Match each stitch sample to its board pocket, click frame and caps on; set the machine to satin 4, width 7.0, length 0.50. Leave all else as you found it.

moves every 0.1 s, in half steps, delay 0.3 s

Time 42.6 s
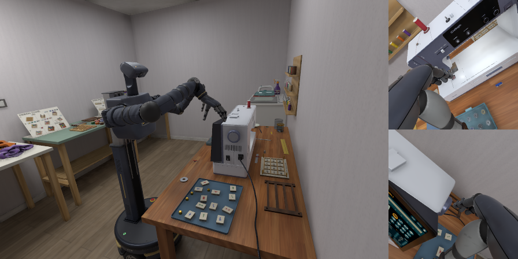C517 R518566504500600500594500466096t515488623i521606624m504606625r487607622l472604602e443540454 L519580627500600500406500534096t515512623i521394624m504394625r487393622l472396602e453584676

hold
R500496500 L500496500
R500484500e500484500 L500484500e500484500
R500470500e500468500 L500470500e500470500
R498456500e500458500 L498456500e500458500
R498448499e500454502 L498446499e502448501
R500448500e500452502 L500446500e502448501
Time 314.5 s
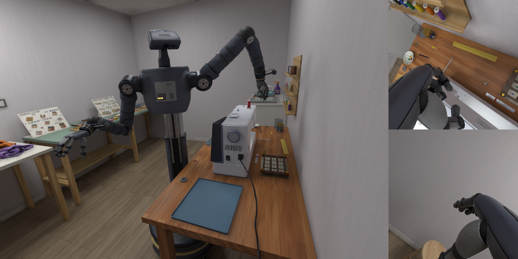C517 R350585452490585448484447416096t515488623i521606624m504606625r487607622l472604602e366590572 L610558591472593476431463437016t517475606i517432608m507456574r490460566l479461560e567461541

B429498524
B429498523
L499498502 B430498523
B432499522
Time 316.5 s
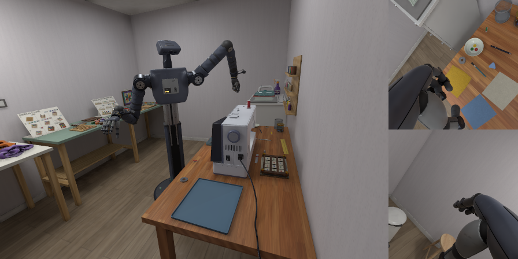C517 R365585520501585447502447415096t515488623i521606624m504606625r487607622l472604602e357590638 L591558710478593470446463425016t517475606i517432608m507456574r490460566l479461560e560460647

hold
hold
Rt501500500i500501500
Rt520512503i501507497m500504500r500501500
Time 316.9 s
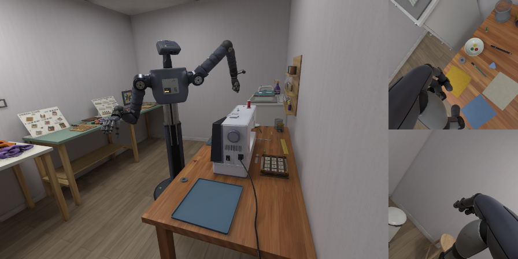C517 R365585520501585447502447415096t515488623i521606624m504606625r487607622l472604602e357590638 L591558710478593470446463425016t517475606i517432608m507456574r490460566l479461560e560460647

Rt550542495i502517492m500514497r499509497l499502499
Rt558571477i504531479m500528491r498516493l495508495
Rt533588458i505529478m500537482r496529483l491514489
Rt496576456l491514486
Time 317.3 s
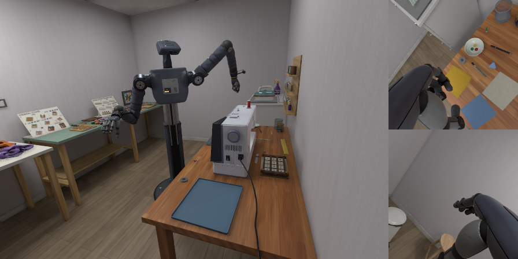C517 R365584520501585447502447415096t527494625i522608623m504609625r487608621l472604602e357590638 L591558710478593470446463425016t517475606i517432608m507456574r490460566l479461560e560460647

Rt479546472m501514489r497519484l494509490
Rt483518490m501505494l497504495
Rt493502501i501500500m500491507r499503498
Rt494493510i502490508m500442521r501469519l500491506
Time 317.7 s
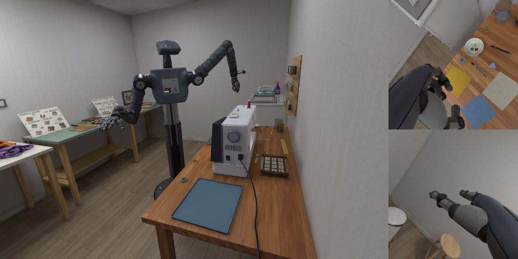C517 R365584520501585447502447415036t571591581i526637604m504647608r484637605l463618591e357590638 L591558710478593470446463425016t517475606i517432608m507456574r490460566l479461560e560460647

Rt487486516i502480514m500399495r505415513l506452514
Rt478481515i502481512m501408452r508399470l514423489
Rt480486508i501488506m496452440r506432442l515434458
Rt487493503m499490465l513470453
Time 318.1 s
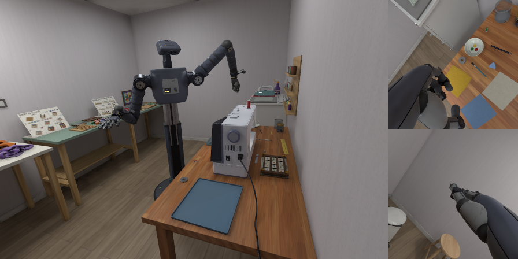C517 R365585520501585447502447415010t556596583i528630611m505612625r483624614l462612597e357590638 L591558710478593470446463425016t517475606i517432608m507456574r490460566l479461560e560460647

Rt496497500i500499500m502500489
Rt499497501i500500499m501501496l501500493
R507500501500498500500t500498500i501502499r500501495l500501495
R532504505500492500500i501503498
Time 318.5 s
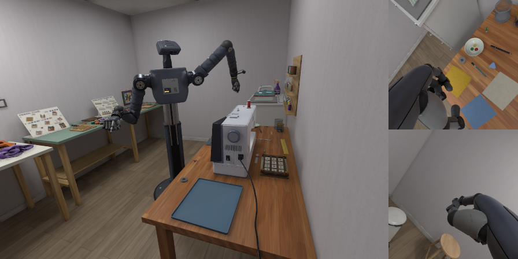C517 R365584520501585447502447415000t534580595i528610623m505539567r490536564l478537561e357590638 L591558710478593470446463425016t517475606i517432608m507456574r490460566l479461560e560460647

R561510507497484500500r500500498l500500498
R589516510496476499500t499500500r500501499l500500499
R607516513496470499500
R616516515496468499500
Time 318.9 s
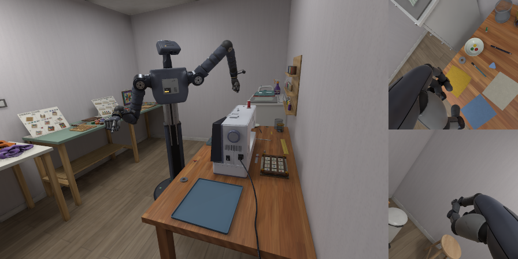C517 R369585521503585447505447415000t534578595i529607624m506541564r490537559l478537555e358590639 L591558710478593470446463425016t517475606i517432608m507456574r490460566l479461560e560460647

R617518514497468498500
R618518512497468498500
R618518512497468498500
R620518513497466498500
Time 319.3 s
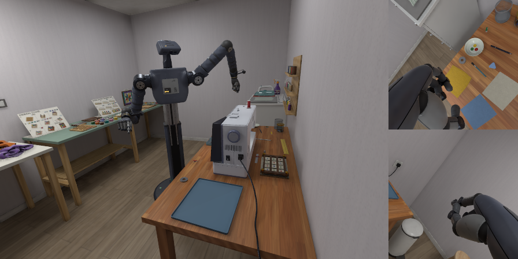C517 R389588523513583446520445419000t533578595i529607624m506541564r490538558l478537554e359590640 L591558710478593470446463425016t517475606i517432608m507456574r490460566l479461560e560460647

R620520513497466498500e512510469
R618520512497468498500
R618518512497468495500
R618518512497466495500
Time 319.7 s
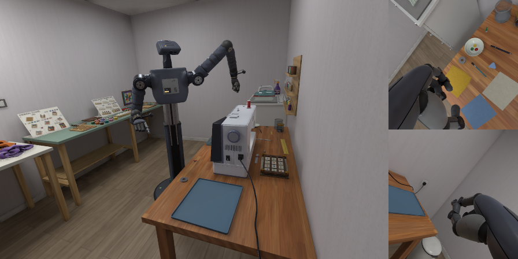C517 R415592526526582449538443427000t533578595i529607624m506541564r490538558l478537554e361592637 L591558710478593470446463425016t517475606i517432608m507456574r490460566l479461560e560460647

R618518512497466498500
R618518512497468498500
R619520511498468496500e529506434
R621520509498468496500e533502426
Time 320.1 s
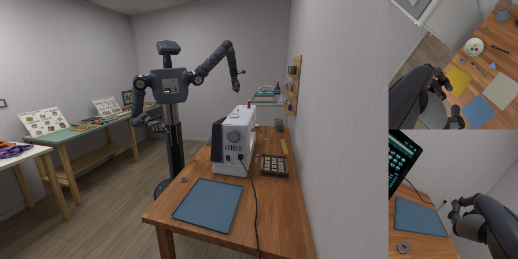C517 R444597530541580456554440442000t533578595i529607624m506541564r490538558l478537554e366595624 L591558710478593470446463425016t517475606i517432608m507456574r490460566l479461560e560460647

R617520504498468496500e535496418
R607524488498472496500
R594528475500478497500
R571528469500486497500
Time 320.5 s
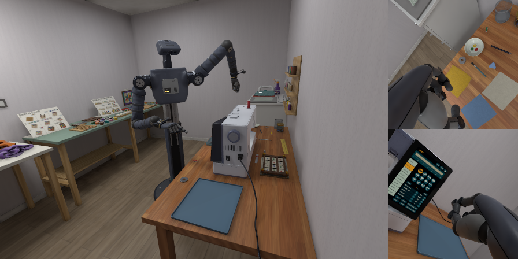C517 R470601533552578465565437457000t533578595i529607624m506541564r490538558l478537554e373595610 L591558710478593470446463425016t517475606i517432608m507456574r490460566l479461560e560460647

R546522471500492497500
R522510482
R505502494500498500500
hold
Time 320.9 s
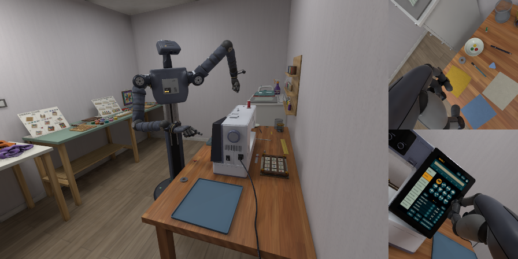C517 R489606529558577472569436467000t533578595i529607624m506541564r490538558l478537554e380592594 L591558710478593470446463425016t517475606i517432608m507456574r490460566l479461560e560460647

R498498499
R505496497
R530488488
R552480480
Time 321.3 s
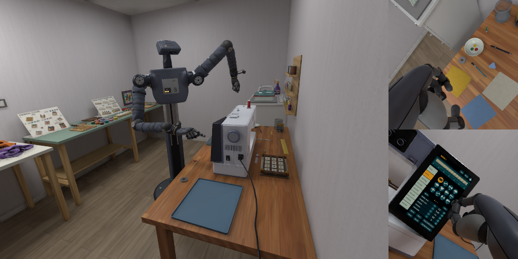C517 R490607527558577473570436468000t533578595i529607624m506541564r490538558l478537554e380591592 L591558710478593470446463425016t517475606i517432608m507456574r490460566l479461560e560460647

R557484474
R547494473500502500500
R532500479
R516500487
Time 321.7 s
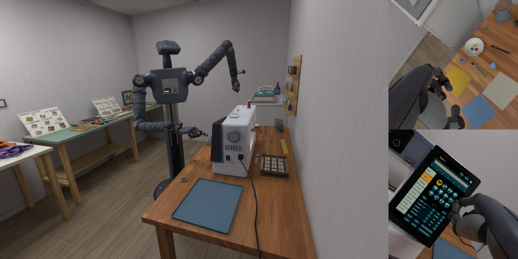C517 R498604524558577473570436468000t533578595i529607624m506541564r490538558l478537554e389590588 L591558710478593470446463425016t517475606i517432608m507456574r490460566l479461560e560460647

hold
hold
R500500500
hold
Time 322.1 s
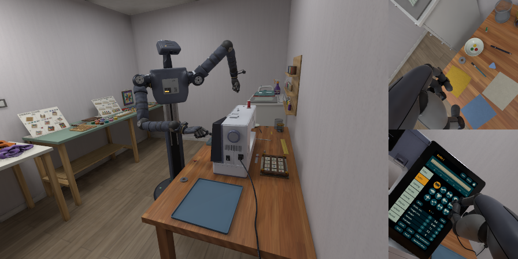C517 R504604521558577473569436467000t533578595i529607624m506541564r490538558l478537554e394589585 L591558710478593470446463425016t517475606i517432608m507456574r490460566l479461560e560460647

hold
R502500497
R504500495
hold
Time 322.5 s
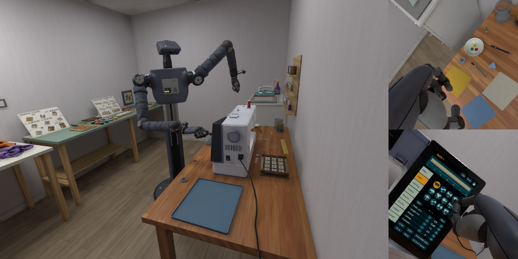C517 R504604521558577473569436467000t533578595i529607624m506541564r490538558l478537554e394589586 L591558710478593470446463425016t517475606i517432608m507456574r490460566l479461560e560460647

Ri500504498
Ri500504497
Ri500505497
R496502502i500505496
R477508513
R460516522i500505496
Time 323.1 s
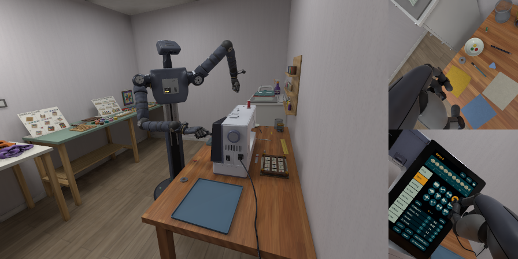C517 R504604520558577473569436467000t533578595i528606624m506541564r490538558l478537554e394588585 L591558710478593470446463425016t517475606i517432608m507456574r490460566l479461560e560460647

R458534518i500501499
R468542511
R482530503
Ri500499501
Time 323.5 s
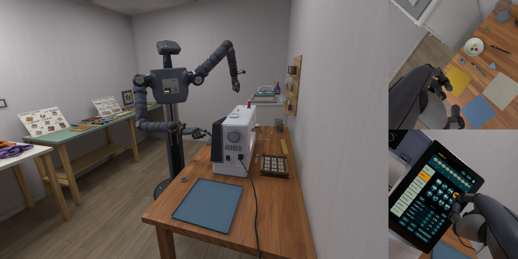C517 R499607523558577473569436467000t533578595i529611620m506541564r490538558l478537554e390590587 L591558710478593470446463425016t517475606i517432608m507456574r490460566l479461560e560460647

hold
R502500501
hold
hold
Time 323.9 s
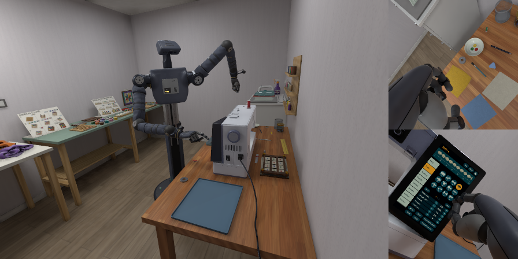C517 R496612523558577473569436467000t533578595i528610621m506541564r490538558l478537554e385590587 L591558710478593470446463425016t517475606i517432608m507456574r490460566l479461560e560460647

R512512504
R534532512
R545544518
R543542516500498500500
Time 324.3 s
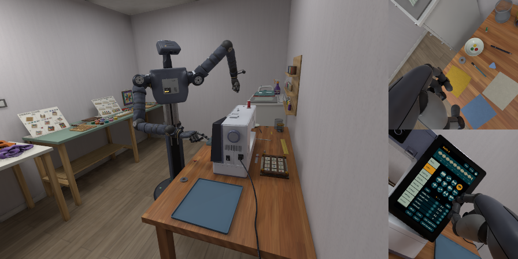C517 R496612524558577473569436467000t533578595i528610621m506541564r490538558l478537554e385590587 L591558710478593470446463425016t517475606i517432608m507456574r490460566l479461560e560460647

R533530506
R524514496
hold
R492500504
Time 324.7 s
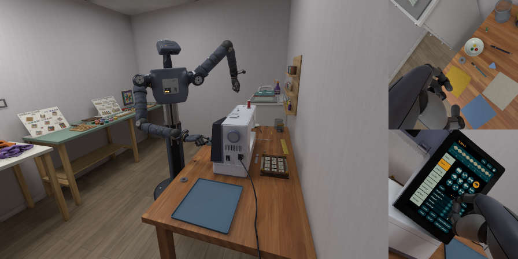C517 R506621527558577473570436468000t533578595i528610621m506541564r490538558l478537554e392588585 L591559710478593470446463425016t517475606i517432608m507456574r490460566l479461560e560460647

R493500502500500500500i500502499
R507502495
R507500495
R495498503
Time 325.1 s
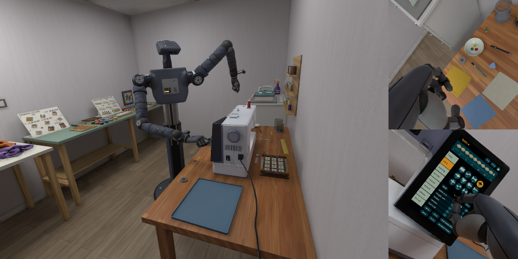C517 R506621527559576473569436468000t533578595i528610621m506541564r490538558l478537554e392588584 L591558710478593470446463425016t517475606i517432608m507456574r490460566l479461560e560460647

R495502503i500501500e501510518
R505502497
hold
R495498503
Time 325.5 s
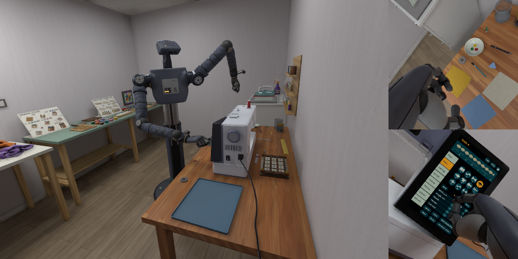C517 R506621527559576473569436468000t533578595i529610621m506541564r490538558l478537554e392587583 L591558710478593470446463425016t517475606i517432608m507456574r490460566l479461560e560460647

R494500501
R505502494
R505500497
R493500505
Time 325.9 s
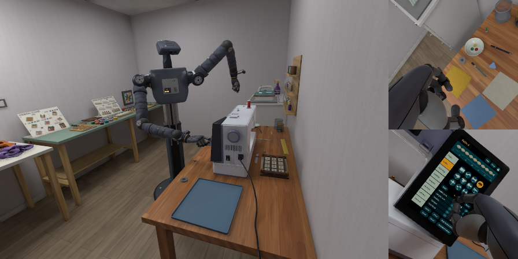C517 R506621527559576473569435468000t533578595i529610621m506541564r490538558l478537554e392588585 L591558710478593470446463425016t517475606i517432608m507456574r490460566l479461560e560460647

R484504498
R477508481
R474510469
R473512466
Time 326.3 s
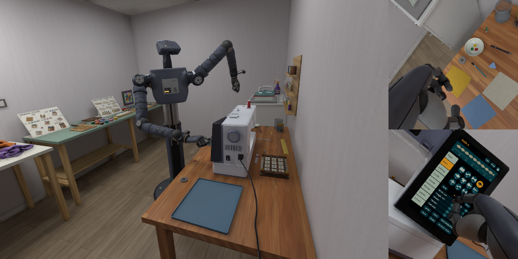C517 R505622527559576473569435468000t533578595i529610621m506541564r490538558l478537554e391588584 L591558710478593470446463425016t517475606i517432608m507456574r490460566l479461560e560460647

R485510470
R502506478
R505502494
R495500506
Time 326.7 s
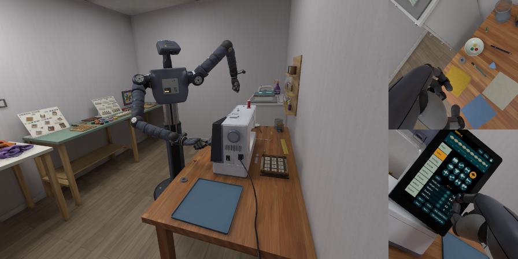C517 R500624520559576473569435468000t533578595i529610621m506541564r490538558l478537554e386578570 L591558710478593470446463425016t517475606i517432608m507456574r490460566l479461560e560460647

R496500505
R507500495
R507500495
R495500503
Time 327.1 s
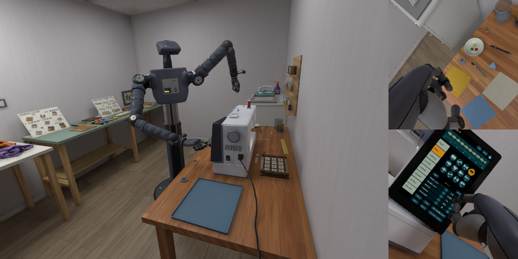C517 R500624520559576473569435468000t533578595i529610621m506541564r490538558l478537554e386577568 L591559710478593470446463425016t517475606i517432608m507456574r490460566l479461560e560460647

R481498518
R465490528
R456474536
R456454536
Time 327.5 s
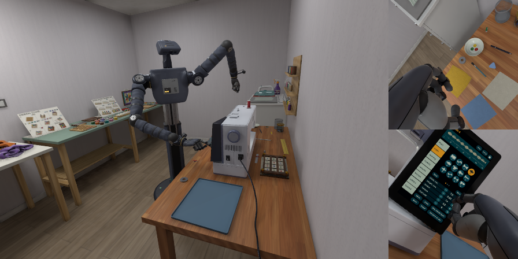C517 R500624521559576473569436468000t533578595i529610621m506541564r490538558l478537554e385579570 L591558710478593470446463425016t517475606i517432608m507456574r490460566l479461560e560460647

R458444533
R463438527
R470446522
R477456520
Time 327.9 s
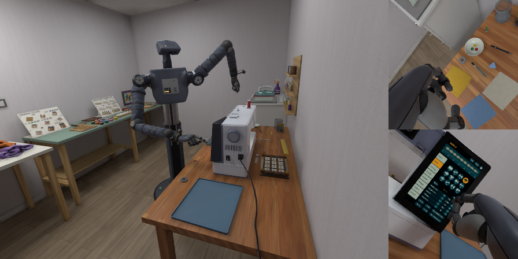C517 R490615528559576473569435468000t533578595i529610621m506541564r490538558l478537554e379591591 L591558710478593470446463425016t517475606i517432608m507456574r490460566l479461560e560460647

R486472514
R495488506
R500498500
hold
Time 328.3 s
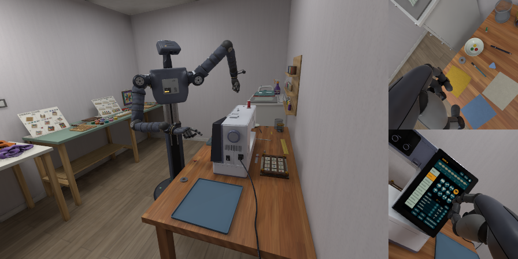C517 R485606532559576473569436468000t533578595i529610621m506541564r490538558l478537554e376593598 L591558710478593470446463425016t517475606i517432608m507456574r490460566l479461560e560460647

hold
hold
hold
hold
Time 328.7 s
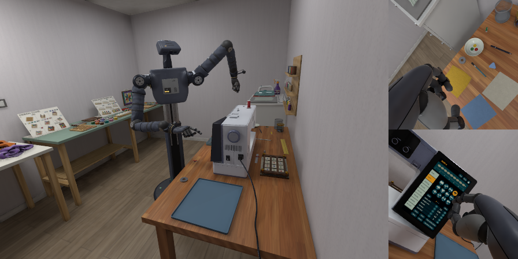C517 R485606532559576473569436468000t533578595i529610621m506541564r490538558l478537554e376593598 L591558710478593470446463425016t517475606i517432608m507456574r490460566l479461560e560460647

hold
hold
hold
hold
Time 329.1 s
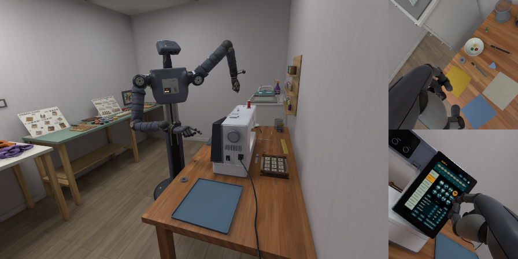C517 R485606532559576473569436468000t533578595i529610621m506541564r490538558l478537554e376593598 L591558710478593470446463425016t517475606i517432608m507456574r490460566l479461560e560460647

hold
hold
hold
hold
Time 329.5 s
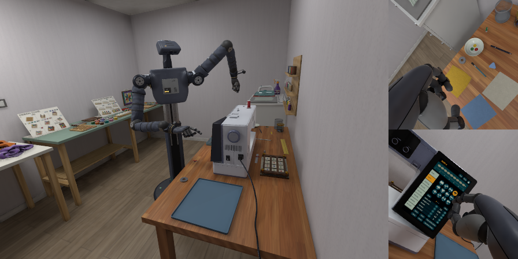C517 R485606532559576473569436468000t533578595i529610621m506541564r490538558l478537554e376593598 L591558710478593470446463425016t517475606i517432608m507456574r490460566l479461560e560460647

hold
hold
hold
hold
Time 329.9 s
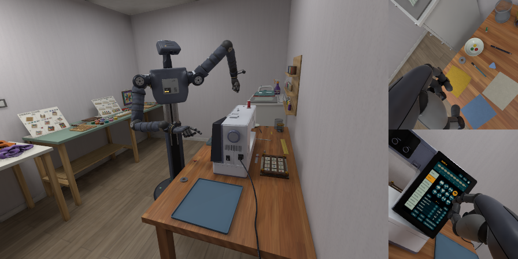C517 R485606532559576473569436468000t533578595i529610621m506541564r490538558l478537554e376593598 L591558710478593470446463425016t517475606i517432608m507456574r490460566l479461560e560460647

done
